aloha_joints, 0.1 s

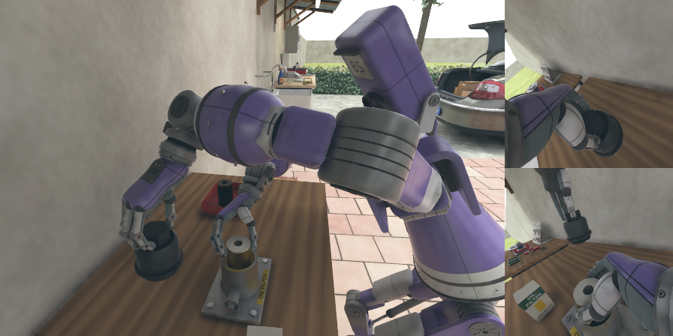R joints 115 0 -93 85 -99 29 -112, 431 306 990, -45 60 -66, 80 60 0, 56, tips 15 9 124, 21 79 125, 4 82 125, -13 80 122. L joints 0 127 34 90 84 -89 91, 523 456 1125, 0 0 -100, -32 -95 0, 42, tips 15 -18 124, 21 -75 125, 4 -76 125, -13 -70 122. Torso joints 388. Base. Camera 211 748 1428, 34 -84 -42, -93 -37 -1
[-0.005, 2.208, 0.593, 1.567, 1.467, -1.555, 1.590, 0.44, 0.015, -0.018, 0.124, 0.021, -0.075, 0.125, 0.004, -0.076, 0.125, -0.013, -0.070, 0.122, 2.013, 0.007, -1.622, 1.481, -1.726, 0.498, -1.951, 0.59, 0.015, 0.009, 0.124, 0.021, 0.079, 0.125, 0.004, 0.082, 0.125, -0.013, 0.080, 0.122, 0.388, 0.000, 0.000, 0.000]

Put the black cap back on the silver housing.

[0.009, 2.215, 0.594, 1.609, 1.477, -1.581, 1.641, 0.28, 0.016, -0.040, 0.119, 0.020, -0.060, 0.122, 0.004, -0.068, 0.124, -0.013, -0.070, 0.122, 2.022, 0.029, -1.609, 1.490, -1.694, 0.509, -1.981, 0.79, 0.015, 0.000, 0.124, 0.021, 0.093, 0.125, 0.004, 0.093, 0.125, -0.013, 0.093, 0.122, 0.388, 0.000, 0.000, 0.000]
